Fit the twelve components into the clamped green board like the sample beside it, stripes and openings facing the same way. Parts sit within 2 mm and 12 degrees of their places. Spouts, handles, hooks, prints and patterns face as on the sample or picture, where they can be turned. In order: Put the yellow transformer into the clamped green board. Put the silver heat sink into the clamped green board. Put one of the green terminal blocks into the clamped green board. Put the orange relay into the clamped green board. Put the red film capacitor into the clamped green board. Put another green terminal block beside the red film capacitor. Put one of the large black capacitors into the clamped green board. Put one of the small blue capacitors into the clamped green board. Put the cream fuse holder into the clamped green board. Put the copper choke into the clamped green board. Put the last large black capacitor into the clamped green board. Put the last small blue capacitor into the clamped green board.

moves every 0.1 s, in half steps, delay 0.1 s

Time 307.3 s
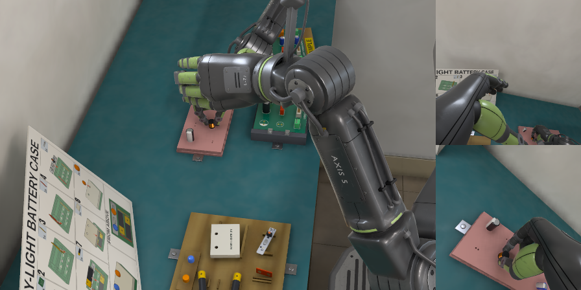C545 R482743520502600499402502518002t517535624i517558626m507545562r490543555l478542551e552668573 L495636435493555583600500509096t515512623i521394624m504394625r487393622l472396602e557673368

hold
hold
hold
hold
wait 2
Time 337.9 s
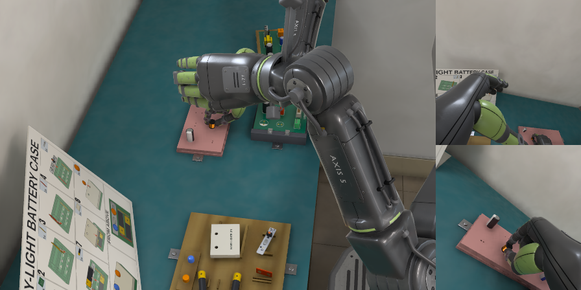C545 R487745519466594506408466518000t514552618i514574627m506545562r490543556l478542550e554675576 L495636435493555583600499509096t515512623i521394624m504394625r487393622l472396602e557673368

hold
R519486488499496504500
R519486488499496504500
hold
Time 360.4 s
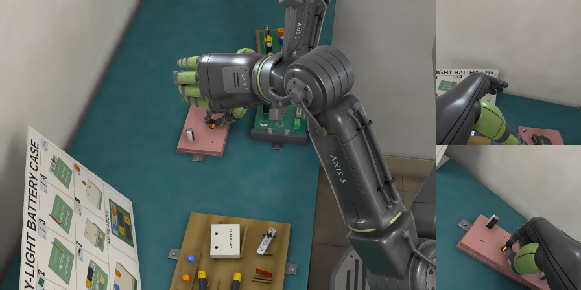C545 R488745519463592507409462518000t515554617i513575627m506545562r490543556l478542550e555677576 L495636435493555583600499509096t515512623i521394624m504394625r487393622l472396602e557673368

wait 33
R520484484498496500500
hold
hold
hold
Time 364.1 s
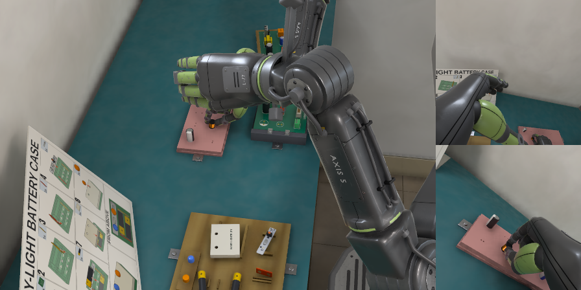C545 R488745519464593507409463518000t515555617i513576627m506545562r490543556l478542550e555676576 L495636435493555583600499509096t515512623i521394624m504394625r487393622l472396602e557673368

hold
hold
hold
hold
hold
hold
hold
hold
hold
hold
hold
hold
hold
hold
hold
hold
hold
hold
hold
hold
hold
hold
hold
hold
hold
hold
hold
hold
hold
hold
hold
hold
hold
hold
R520486484
R521486483499498504500
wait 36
R520484484
hold
hold
Rt504515490
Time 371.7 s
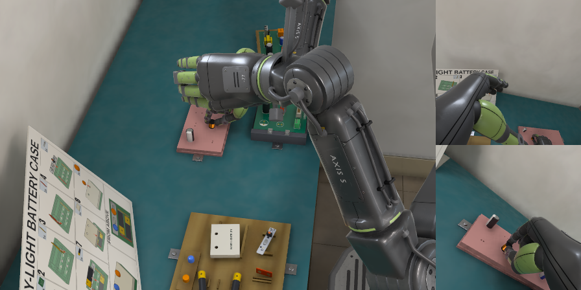C545 R488745519463593507409463519000t515556617i513577627m506545562r490543556l478542550e555677576 L495636435493555583600499509096t515512623i521394624m504394625r487393622l472396602e557673368

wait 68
R520484484500496502500
hold
hold
R520484484498496500500
hold
hold
hold
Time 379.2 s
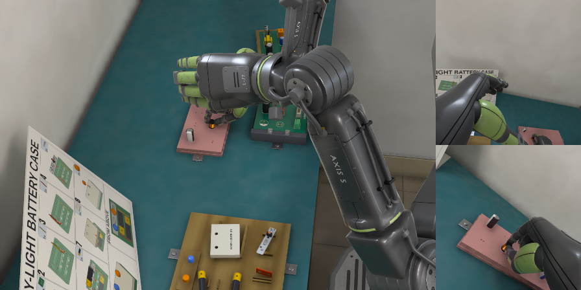C545 R488745519465593506408464518000t516557616i513578627m506545562r490543556l478542550e555676576 L495636435493555583600499509096t515512623i521394624m504394625r487393622l472396602e557673368

hold
hold
hold
hold
hold
hold
Rt502510494
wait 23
R520488484500496506500
R520488484502496509500
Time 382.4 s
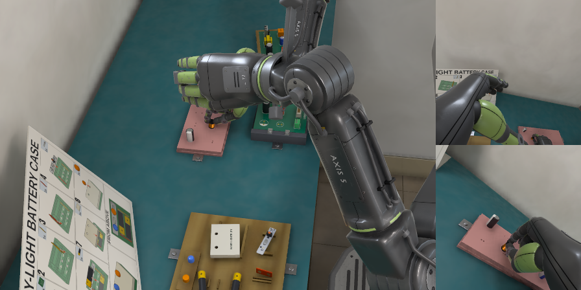C545 R488745519465593506408464518000t517560614i513579627m506546562r490543556l478542550e555676576 L495636435493555583600499509096t515512623i521394624m504394625r487393622l472396602e557673368

R521488483501496511500e496502491
R521488483500498510500
hold
hold
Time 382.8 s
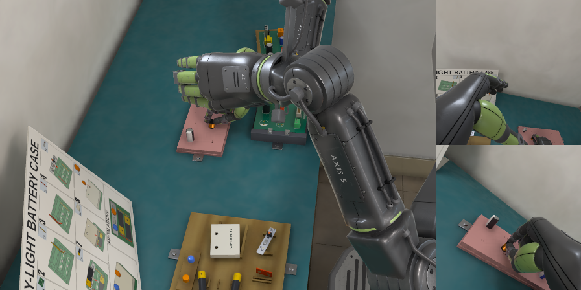C545 R488745519461592507410460519000t517561614i513579627m506546562r490543556l478542550e555677576 L495636435493555583600499509096t515512623i521394624m504394625r487393622l472396602e557673368

hold
R520486484
hold
hold
hold
hold
hold
hold
R520486484501496504500
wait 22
R520486484498496500500
R520484484497496495500
R518482484498496493500
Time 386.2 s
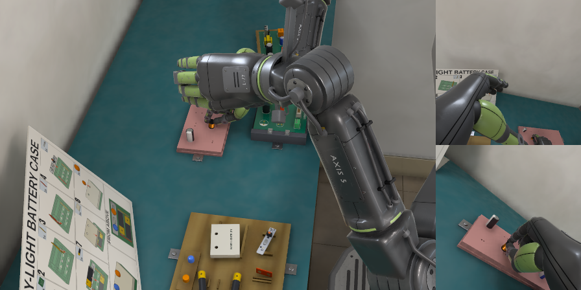C545 R488745519462592507410461518000t517561614i513579627m506546562r490543556l478542550e555677576 L495636435493555583600499509096t515512623i521394624m504394625r487393622l472396602e557673368

R518482484498496493500
hold
hold
hold
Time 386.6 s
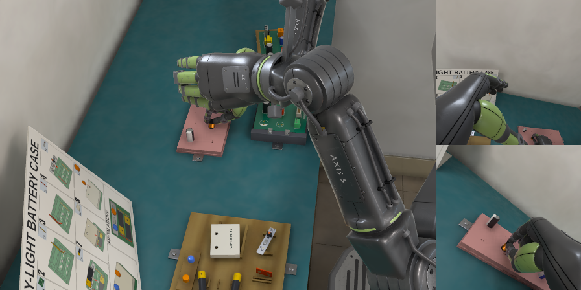C545 R488744519467594506408467519000t517561614i513579627m506546562r490543556l478542550e555675576 L495636435493555583600499509096t515512623i521394624m504394625r487393622l472396602e557673368

R520486484
hold
hold
hold
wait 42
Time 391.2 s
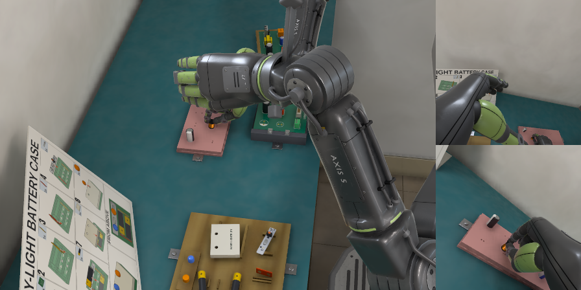C545 R488744519467594506408466519000t517561614i513579627m506546562r490543556l478542550e555675576 L495636435493555583600499509096t515512623i521394624m504394625r487393622l472396602e557673368

hold
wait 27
R516488487
R511488490
R506488491
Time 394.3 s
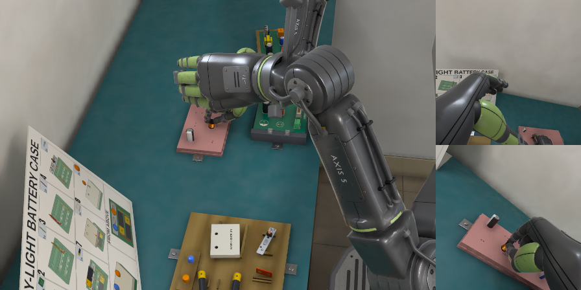C545 R488744519467594506408467518000t517560614i513579627m506546562r490543556l478542550e555675576 L495636435493555583600500509096t515512623i521394624m504394625r487393622l472396602e557673368

R502490492
R501490494
Rt503511492
hold
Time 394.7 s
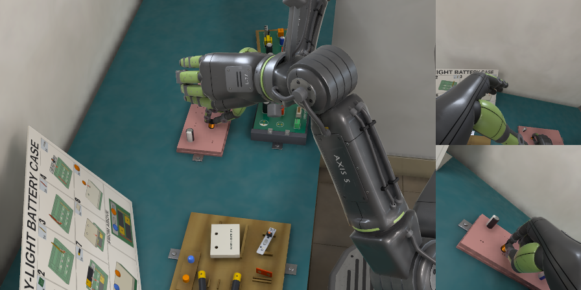C545 R488744519467594505407467518000t517559615i513578627m506546562r490543556l478542550e555675576 L496636435493555583600500509096t515512623i521394624m504394625r487393622l472396602e557673368

hold
R505496497500500500500t502509494i508453484
R504498501500500498500t500503498i502483498
R501498502500500498500t500499501i500501500
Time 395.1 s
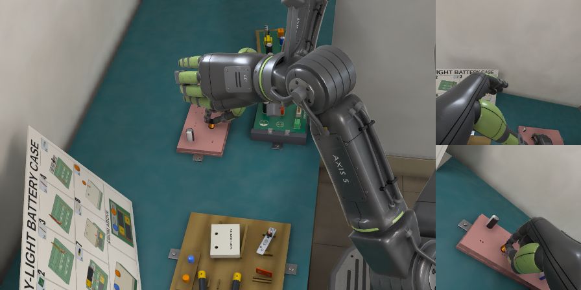C545 R488744519468594505407467518000t517558614i513577627m506545562r490543556l478542550e555675576 L495636435493555583600500509096t515512623i521394624m504394625r487393622l472396602e557673368

R498500501500500494500t499497501i499504499
R489498503499500487500t499495502i500505499e493482494
R480500507497500481500t498476507i501500498m500499505r500498504l500498504e490478489
R475502508496500476500t499468509i502494499m500499506r500499503l500499503
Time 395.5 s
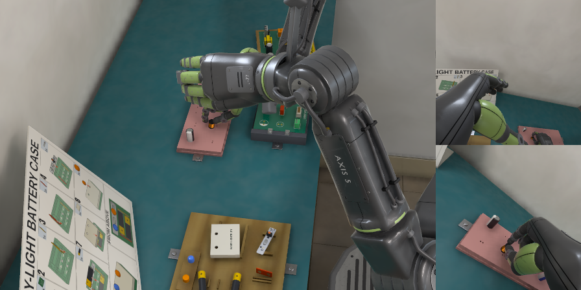C545 R487744519473596505406472518000t516556615i513580627m506545562r490543556l478542550e554673576 L496636435493555583600500509096t515512623i521394624m504394625r487393622l472396602e557673368

R475506510496500474500t499463509i501489499m500500506r500498507l501498506
R484512508497500481500t500463508i501490500m500500506r500499504l501499503
R495516505499500487500t500464506m500500505l500500502
Rt500485503m500499504r500500502l500500502
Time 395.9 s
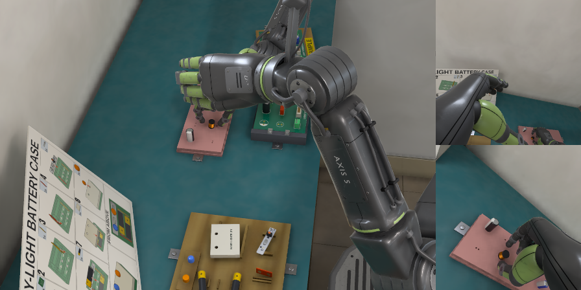C545 R483744520489599502402489519022t515521624i515571626m506544570r490540562l479539556e553669574 L495636435493555583600500509096t515512623i521394624m504394625r487393622l472396602e556673368

Rt499500501i500498500m500499503r500500502
R506502501t499505501m500500502
Rt500506500m500500501r500500502l500500502
Rt500507500r500500502
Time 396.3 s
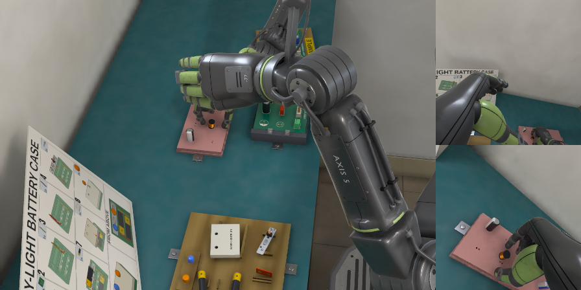C545 R483743520490600502402490519024t515517625i515569626m506543574r490540564l478539558e552669574 L496636435493555583600500509096t515512623i521394624m504394625r487393622l472396602e556673368

Rt500508499
Rt500510499i500493499l501500501
Rt500509499
R501502502500500502500i500493500
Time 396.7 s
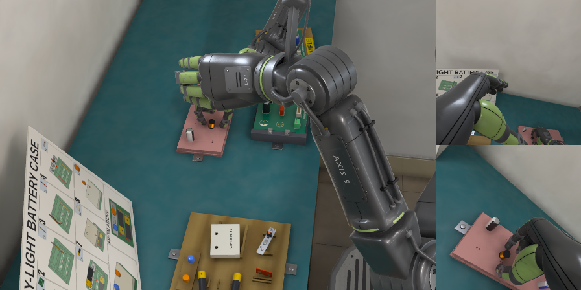C545 R483744520491600502402490519016t515524625i515565626m506543574r490540566l479539560e552669574 L496636435493555583600500509096t515512623i521394624m504394625r487393622l472396602e556673368

Rt500506500i501495500
R501502502t500505500i500498500
Rt500505500i500501500
Rt500506500
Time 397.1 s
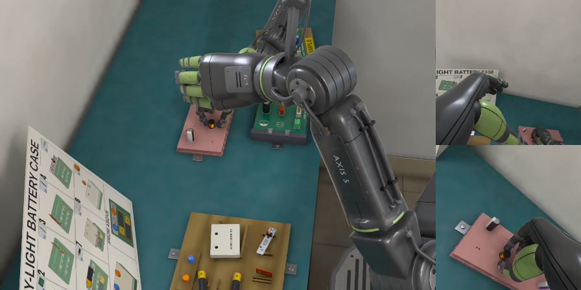C545 R483744520490599501402490519008t515529625i515561626m506543574r490540566l479539560e553669574 L496636435493555583600500509096t515512623i521394624m504394625r487393622l472396602e556673368

Rt500506500
Rt500506500
Rt500506500
Rt500503499i500497499
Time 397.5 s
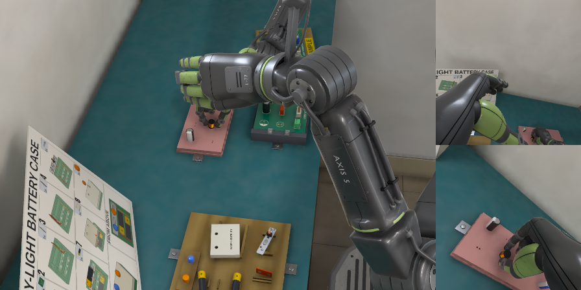C545 R483744520490599501402490519004t515534625i515563626m506544574r490540566l479539560e552669574 L496636435493555583600500509096t515512623i521394624m504394625r487393622l472396602e556673368

Rt502517494i503483494m500500499r500500499l500500499
Rt504531485i506469486m500500497r500500497l500500497
Rt506540477i508461478
R501498502500508500500m500500497r500500497
R501496502500516500500m500500497r500500497l501500498
